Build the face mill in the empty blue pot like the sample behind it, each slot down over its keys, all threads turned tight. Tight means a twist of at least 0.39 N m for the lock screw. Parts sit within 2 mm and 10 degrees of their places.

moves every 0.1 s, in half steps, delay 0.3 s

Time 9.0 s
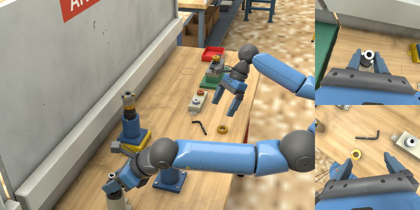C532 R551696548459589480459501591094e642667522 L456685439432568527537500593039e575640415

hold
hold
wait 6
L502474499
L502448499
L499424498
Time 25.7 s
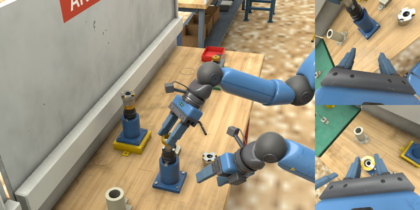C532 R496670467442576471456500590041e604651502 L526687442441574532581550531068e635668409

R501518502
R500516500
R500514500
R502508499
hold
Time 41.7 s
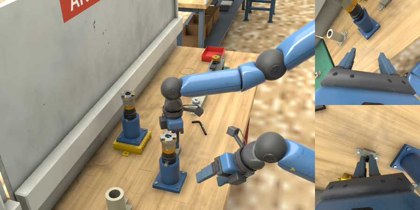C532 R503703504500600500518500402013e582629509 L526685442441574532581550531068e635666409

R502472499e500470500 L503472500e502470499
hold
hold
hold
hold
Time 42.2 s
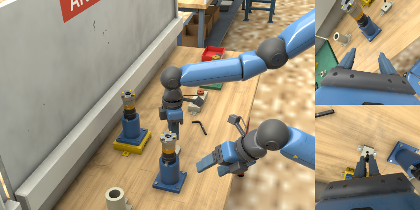C532 R503694504500600500518500402013e582620509 L526677442441574532581551531068e636657409

L500498500
R500490497500498500500
R501470484500492500500
R502454472500474500500
R501446467500438500500
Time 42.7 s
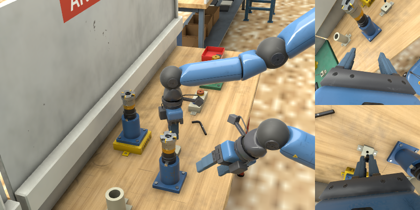C532 R503694504500600500518500402013e582621509 L526677442441574532581550531068e635658409

R501446467500408500500
R501446467499394498500
R503448469499392498500
R500450468500392500500
R499452467500392500500
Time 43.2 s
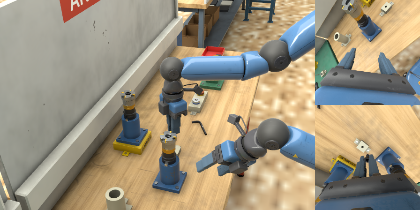C532 R504682497500600500566500425013e583622505 L526677442441574532581550531068e635658409

R497452465500392500500
R497452465500392500500
R496454463500390500500
R495454457500396500500
R491456445500412500500
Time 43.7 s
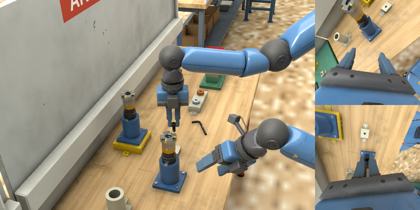C532 R503667486500600500596500527013e581618501 L526677442441574532581551531068e635658409

R485460437498434501500
R484480438498464501500
R484496450
R492502474500500500500
hold
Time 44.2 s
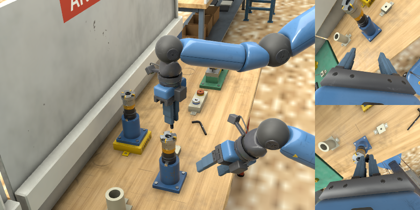C532 R501657473500600500556500583013e577608493 L526677442441574532581551531068e636658409

hold
hold
hold
R498512501
R498526501
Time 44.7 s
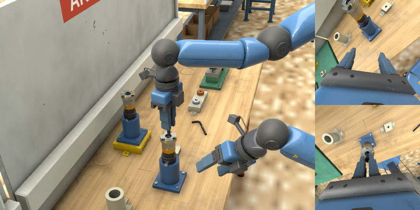C532 R499657468500600500555500583013e576605491 L526677442441574532581551531068e635658409

R500528503
R501524502
R501522502
R500518500
R500508500
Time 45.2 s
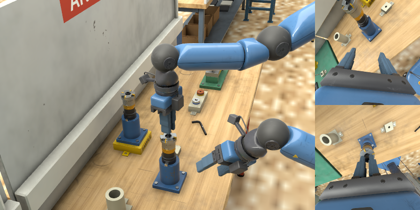C532 R499662469500600500555500583013e576605491 L526677442441574532581550531068e635658409

hold
hold
hold
R500502500500548500500
R500504500500598500500
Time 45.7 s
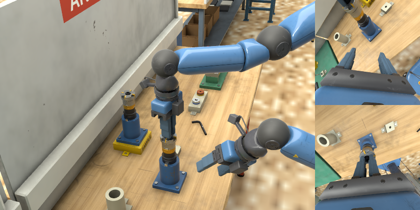C532 R499665469500600500555500583013e575605491 L526677442441574532581551531068e635658409

R500504500500616500500
R500504500500618500500
R500504500500620500500
R500504500500620500500
R500504500500620500500
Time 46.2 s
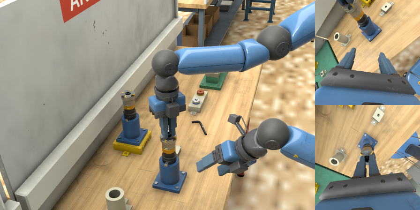C532 R499665469500600500598500519013e576605491 L526677442441574532581551531068e635658409

R500504500500620500500
R500504500499620498500
R500504500499618498500
R500502500500618500500
R500502500500620500500
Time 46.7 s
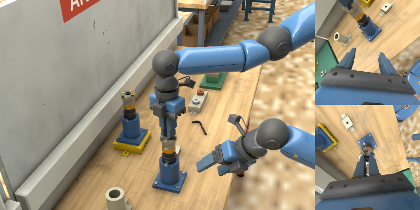C532 R499665469500600500551500414013e576605491 L526677442441574532581551531068e635658409

R500502500500620500500
R502502499500620500500
R502502499500618500500
R502502499499618498500
R502502499499620498500
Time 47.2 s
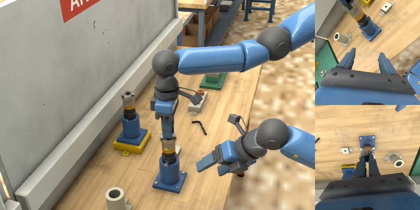C532 R499665469499600500446500416013e576605491 L526677442441574532581551531068e635658409

R502502499500620500500
R502502499500618500500
R502502499500618500500
R502502499500620500500
R500502500499612498500
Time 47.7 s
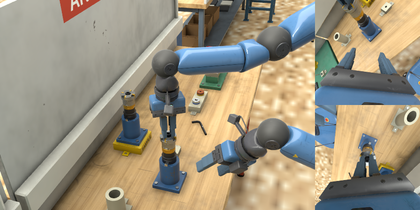C532 R499665469499600500401499511013e576605491 L526677442441574532581551531068e635658409

R500502500499568498500
R502502499500524500500
hold
hold
R502502499500500500511
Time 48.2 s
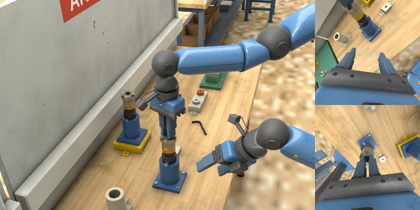C532 R499665469500600500427500569013e576605491 L526677442441574532581551531068e635658409

hold
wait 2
R500502500
hold
R500498500500492500500
R500496500500452500500
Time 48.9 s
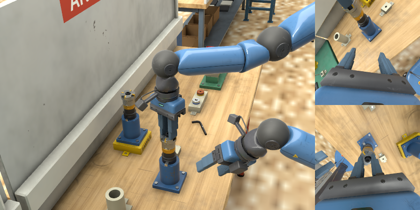C532 R499666469500600500428500569024e576605491 L526677442441574532581550531068e635658409

R500494500500408500500
R500496500500388500500
R500498500500384500500
R500500500500384500500
R500500500500384500500
